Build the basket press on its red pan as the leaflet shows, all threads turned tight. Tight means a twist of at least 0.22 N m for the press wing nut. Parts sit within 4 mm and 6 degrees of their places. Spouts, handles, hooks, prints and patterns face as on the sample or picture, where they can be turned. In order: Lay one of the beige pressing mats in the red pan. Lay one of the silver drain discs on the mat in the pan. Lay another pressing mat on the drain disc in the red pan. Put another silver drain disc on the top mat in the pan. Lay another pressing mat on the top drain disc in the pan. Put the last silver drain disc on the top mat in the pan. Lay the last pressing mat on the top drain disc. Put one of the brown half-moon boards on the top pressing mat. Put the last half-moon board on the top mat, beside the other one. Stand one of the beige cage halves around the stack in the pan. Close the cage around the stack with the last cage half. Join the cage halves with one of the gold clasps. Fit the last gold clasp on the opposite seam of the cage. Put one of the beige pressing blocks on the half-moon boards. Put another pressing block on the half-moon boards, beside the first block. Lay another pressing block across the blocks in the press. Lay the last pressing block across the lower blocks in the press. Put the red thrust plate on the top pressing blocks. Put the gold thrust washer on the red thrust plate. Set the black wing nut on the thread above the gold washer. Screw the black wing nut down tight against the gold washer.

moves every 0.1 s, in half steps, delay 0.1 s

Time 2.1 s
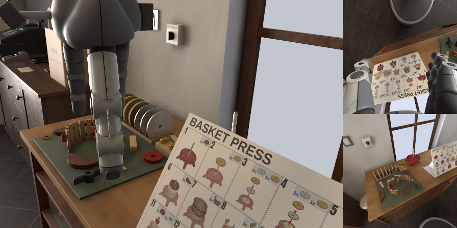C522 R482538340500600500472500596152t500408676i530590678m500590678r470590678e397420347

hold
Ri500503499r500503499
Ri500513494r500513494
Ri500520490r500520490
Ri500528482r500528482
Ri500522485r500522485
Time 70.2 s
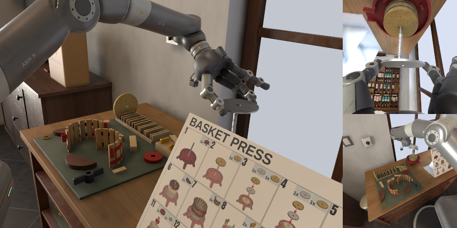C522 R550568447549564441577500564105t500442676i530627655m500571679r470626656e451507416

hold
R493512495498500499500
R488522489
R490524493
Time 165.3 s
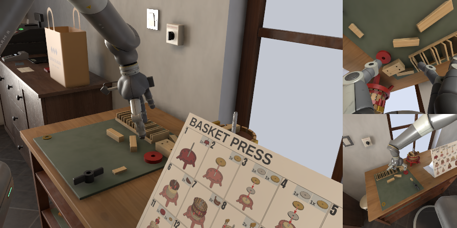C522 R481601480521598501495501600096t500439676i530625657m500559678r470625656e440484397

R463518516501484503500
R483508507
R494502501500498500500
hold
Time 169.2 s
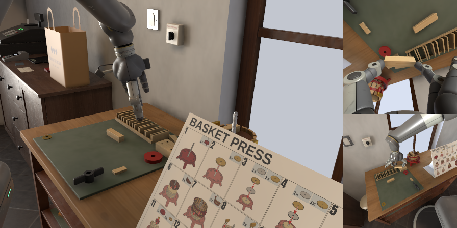C522 R482583478521598503492499600078t500448676i530626655m500550679r470626656e436479391

R567438456500522500500
R572446452500524500500
R573454451497524501500
R578460450497526501500
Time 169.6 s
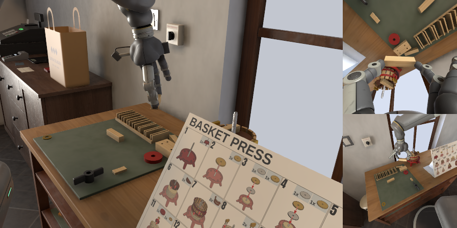C522 R497570468520598500509498600078t500448676i530626655m500550679r470626656e436476385

R578466450500526500500
R581472446500528500500
R582478447498528499500
R585484447498528499500
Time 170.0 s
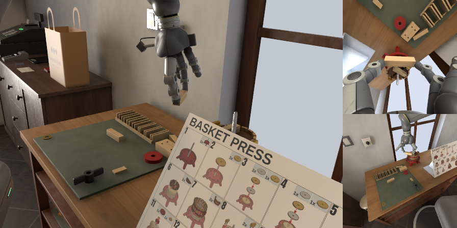C522 R515563456519598495530499595078t500448676i530626655m500550679r470626656e440477383

R587488448500530500500
R587494448500530500500
R587500448498532499500
R586506453498532499500
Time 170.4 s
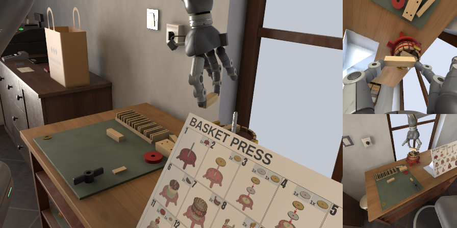C522 R534560444517598490551499586078t500448676i530626655m500550679r470626656e448482384

R588514454501534498500
R588530461501536498500
R578544471500536500500
R549560500498528499500
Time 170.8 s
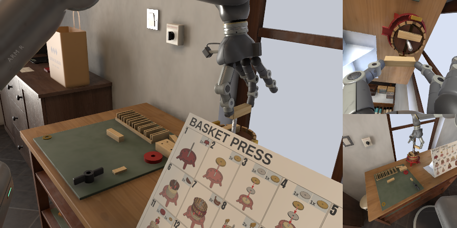C522 R553565435514598486573499569078t500448676i530626655m500550679r470626656e461492387

R519566522499520497500
R497550529499510497500
R490530522
R492512512501500498500
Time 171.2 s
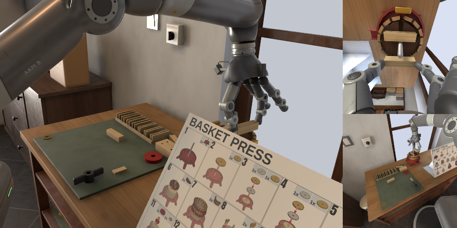C522 R557578439512598483581500558078t500448676i530626655m500550679r470626656e468502393

hold
hold
hold
R494510505498500499500
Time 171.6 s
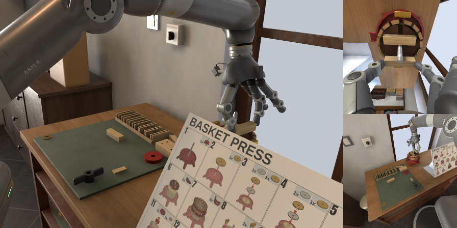C522 R556578440513598484581499558078t500448676i530626655m500550679r470626656e467502394

R488520511498500496500
R489522512498500496500
R494516505
R497516501
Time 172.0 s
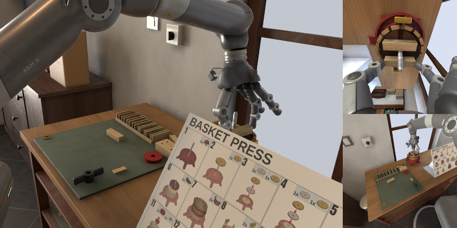C522 R554582442515597483581498558078t500448676i530626655m500550679r470626656e466502395

R499514502
hold
R500502500
hold
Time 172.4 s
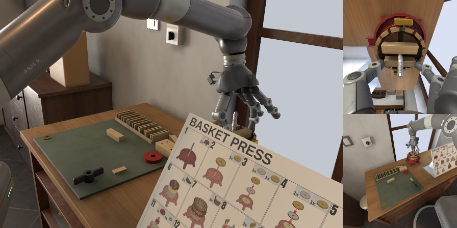C522 R554585442515597483581498558078t500448676i530626655m500550679r470626656e466502395

hold
Rt500498500m500487499
R500502500t500499500m500496500
Rm500501500
R500498500t500501500m500504500
R498482499t500499500m500505500
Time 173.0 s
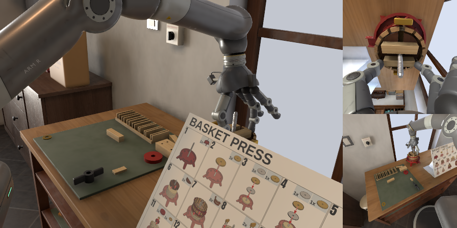C522 R554585442515597483581498558082t500445676i530626655m500550679r470626656e466502395

R498464499t500497500m500505500
R500458500t500494500i500499501m500507499r500499501
R500466500498500499500m500505499
R500482500
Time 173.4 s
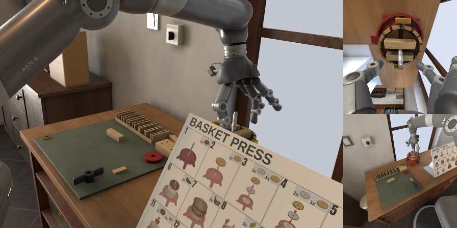C522 R554578442515597483581498558091t500442676i530626656m500556679r470626656e465501395

R500494500i500499501
hold
hold
R495484504t500505500m500497499
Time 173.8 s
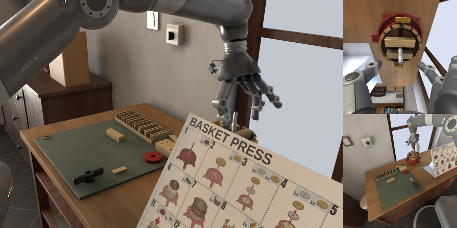C522 R554576442515597482581498558095t500440676i530625657m500558679r470625656e465501395

R489468512502502501500t500512500m500489499
R470474533505504503500m500489500
R454492553507508505500t500509500m500488500e492500512
R446512565507510505500t500511500m500488500e491502516
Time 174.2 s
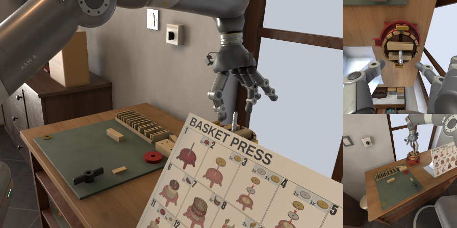C522 R549572447513598484583498556076t500449676i530625657m500549678r470625656e463500396

R445528566507510505500t500511500m500488500
R443540565507508505500t500512500m500488500
R444546563508508506500t500512500m500488500
R445548562508508506500t500503499m500496499r500499501
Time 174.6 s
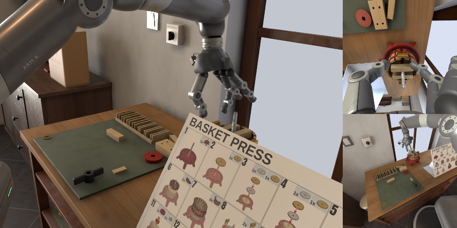C522 R537578462509599488587498550051t500460676i530625657m500535678r470625656e461501400

R448548561508510506500t500512497i500496504m500483495r500495504
R448550561508508506500t500505500i500499500m500497500r500500501
R449552560507508505500t500510498i500497502m500486497r500497502
R447554559507508505500t500500501i500502498m500505502r500503498
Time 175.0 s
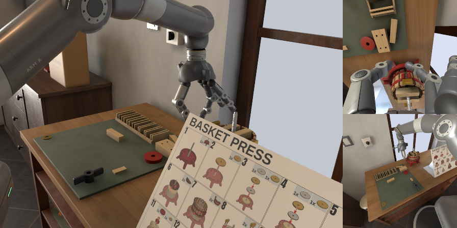C522 R525590476504600493590499544032t500469675i530622659m500524676r470622659e459503405

R449554557509508504500t500506499i500500501m500492498r500500501
R454550553509508504500t500498501i500502498m500507502r500502498
R461544546508508503500t500498501m500505502
R471534536
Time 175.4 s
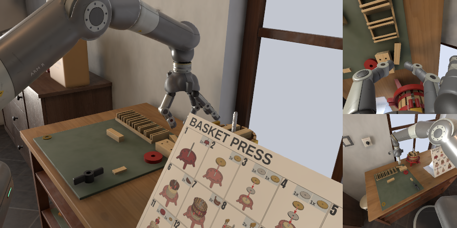C522 R514601488501600498593500538027t500472675i530623658m500523676r470623658e458508411

R480522522504502501500
R492508509
R497502501
hold
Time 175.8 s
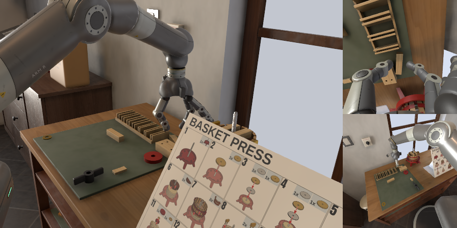C522 R510606493500600500593500536035t500470676i530624657m500528678r470624657e457510413

hold
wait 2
R500512500
R500526500
R502538501499502502500
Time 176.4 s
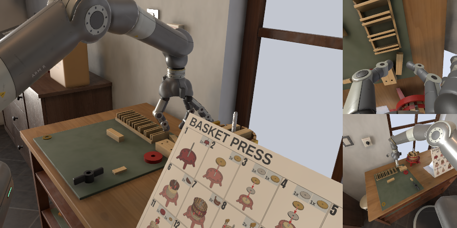C522 R510607493500600501593500536035t500470676i530624657m500528678r470624657e457510413

R503542499
R501536498
R500524500
R500512500
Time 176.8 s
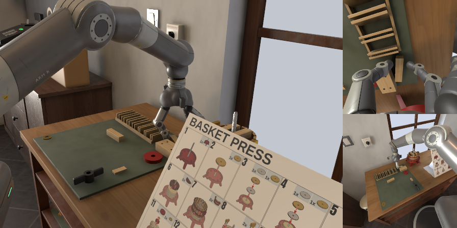C522 R510615493499600500594501535035t500470676i530624657m500528678r470624657e459514415

hold
hold
hold
Rt500505500i500502499m500491500r500502499
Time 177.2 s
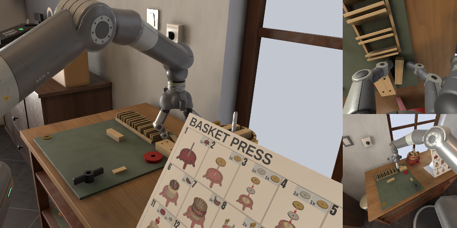C522 R510617493500600500594500535035t500470676i530624657m500528678r470624657e459514415

Rm500484495
Rt500505500m500484495
Rm500484494
Rt500503500m500486494
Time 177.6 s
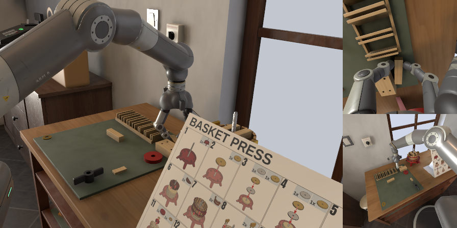C522 R510617493500600500594500535019t500473676i530627655m500516675r470627655e459514415

Rt500505500m500485493
Rt500508499m500485493
Rt500512498m500485493
Rt500515497m500485493
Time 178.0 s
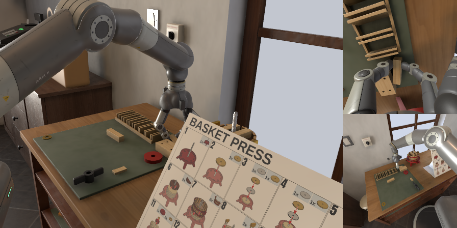C522 R510617493500600500594500535017t500471677i530626655m500512673r470626655e459514415

Rt500518495
hold
hold
R500484500
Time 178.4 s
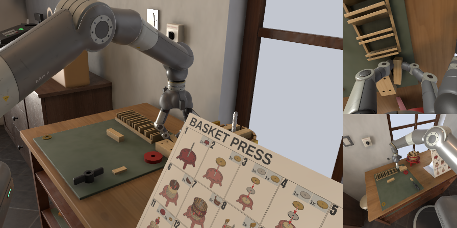C522 R510617493499600500594500535016t500474677i530626656m500513674r470626655e459514415

R501462498
R502436497
R506418492500498500500
R513414477500496500500
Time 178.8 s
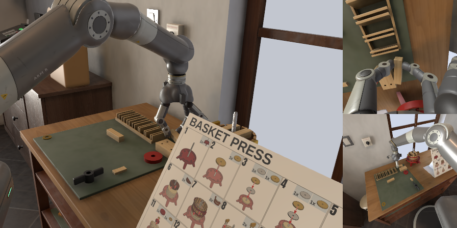C522 R510609492500600500594500535016t500474677i530626656m500514674r470626655e458511414

R524420461500494500500
R536428447499492502500
R540436442497490501500
R543442437498490499500
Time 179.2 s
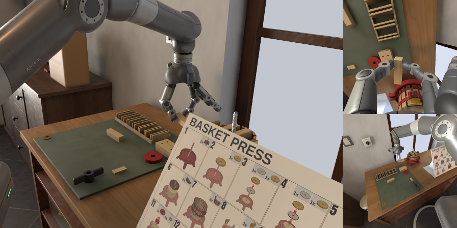C522 R516591485500600501592500540016t500474677i530626656m500514674r470626655e457503407

R544448433500490500500
R547454428499490502500
R550460428499488502500
R551464426500488500500
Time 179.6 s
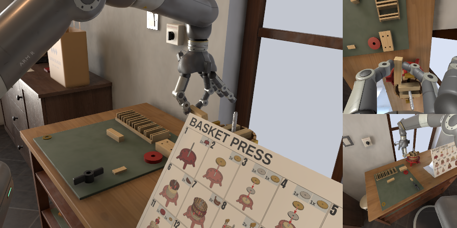C522 R526579470500600500588500547016t500474677i530626656m500514674r470626655e459497398

R552470424498488499500
R548482426497490501500e521496463
R544494436500490500500e520498468
R531506456500494500500e512502479
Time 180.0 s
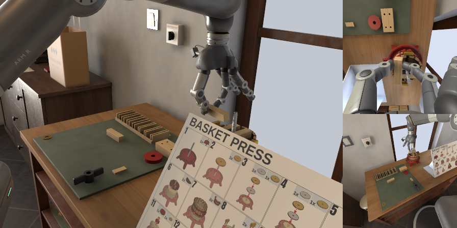C522 R537573453500600500583500555016t500474677i530626656m500514674r470626655e462494389

R516514477498496499500
R506512492
R501504498
hold
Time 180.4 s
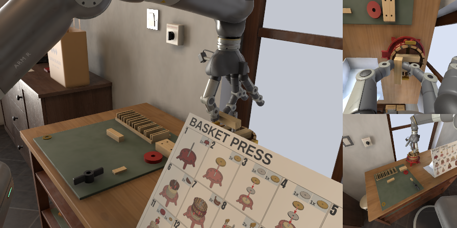C522 R542575447500600500581500558016t500474677i530626656m500514674r470626655e464495386

hold
R505510506493502507500
R512520511485504514500
R515528513486504513500
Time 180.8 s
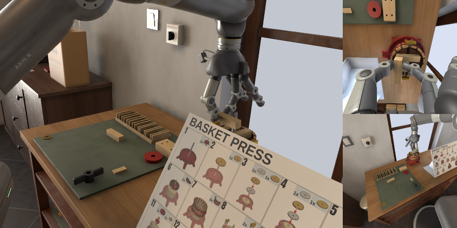C522 R542575447498600498582503558016t500474677i530626656m500514674r470626655e466497388

R509524508492502509500
R503516502
R502516501
R500510500
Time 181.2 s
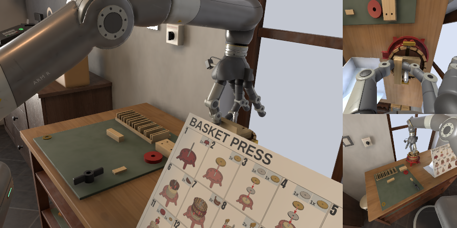C522 R544580449491599491582513556016t500474677i530626656m500514674r470626655e471509395

hold
hold
hold
R500502500t500500499m500491496
Rt500499500m500499500
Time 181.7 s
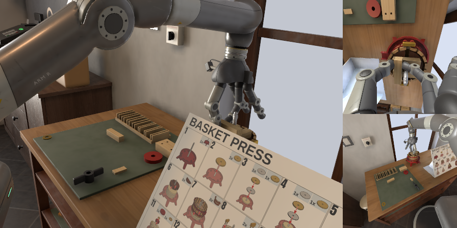C522 R544581449491599491582513556016t500474677i530626656m500514674r470626655e471509395

Rt500499500m500501500
R500498500t500499500m500503501
R500480500t500497500m500504500
R495462504500504500500t500492499m500510501
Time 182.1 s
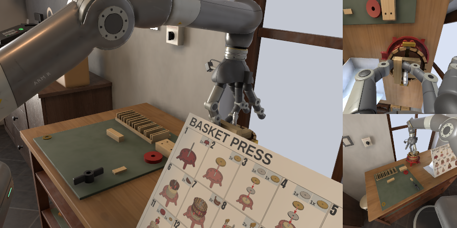C522 R544581449491599491582513556020t500472677i530626656m500516675r470626655e471509395

R466464518502516501500t500486498i500499501m500521502r500499501
R436478533504530501500t500480499m500528503
R418494545507538500500t500476499m500531502
R411508548508540498500t500478499m500525501r500499501
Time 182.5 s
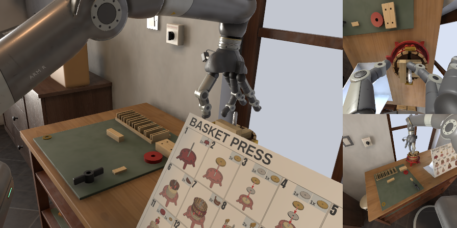C522 R537575453490599494588512545050t500460676i530626656m500533677r470626656e467503395

R410518550508542498500m500516500
R410520550508542498500t500491500m500508500
R412522551508542498500t500496500
R413526549508542498500
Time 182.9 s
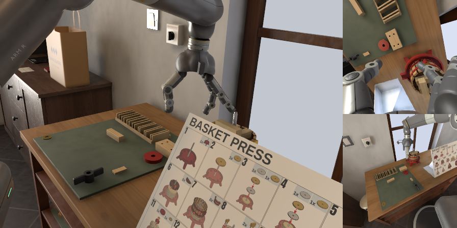C522 R517578464491600503598509516094t500440676i530625656m500558678r470625657e455491393

R411528548508542496500m500501500
R411528548508542496500
R411528548508542496500
R413530549506542495500
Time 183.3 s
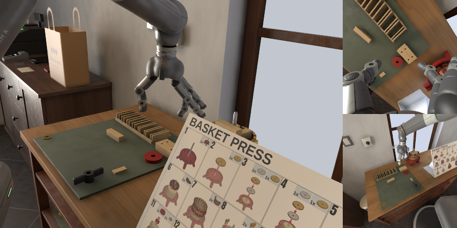C522 R497585475496599511598506483097t500439676i530625656m500559678r470625657e443484394

R413532549506542495500
R413534549505540493500
R414536547505540493500
R414540547503540495500
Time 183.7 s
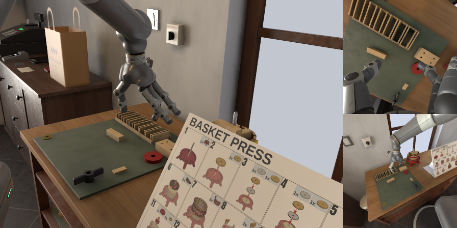C522 R478592487505599515588503453097t500439676i530625656m500559678r470625657e432481398

R422542543503538495500
R431544540503532492500
R450538526502522494500
R473528515501512498500
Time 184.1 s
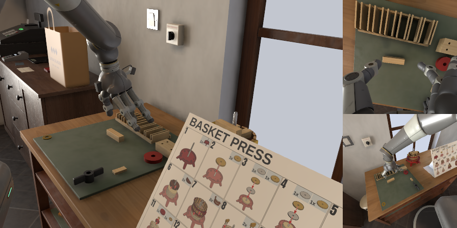C522 R460601496513598514571500430097t500439676i530625656m500559678r470625657e421483407

R491516503502506501500
hold
hold
R500498500
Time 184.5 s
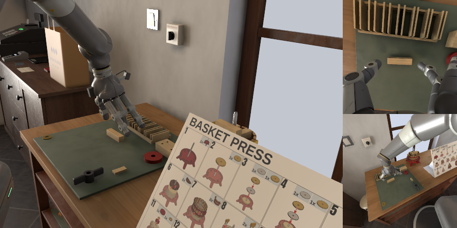C522 R457606498515598514567500426097t500439676i530625656m500559678r470625657e419485410

R500502500
R499512497
R501526496498498499500
R502538497
